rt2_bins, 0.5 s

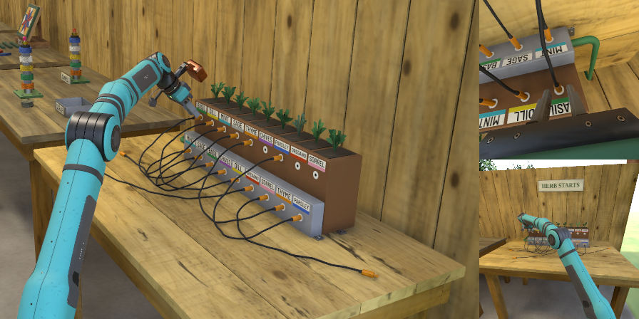R 744 783 1000, 66 7 -75, -11 99 0, 30. Base. Camera -48 -1141 1547, 43 84 -32, 90 -44 5

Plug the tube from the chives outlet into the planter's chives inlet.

0 88 145 122 127 128 186 185 128 128 128
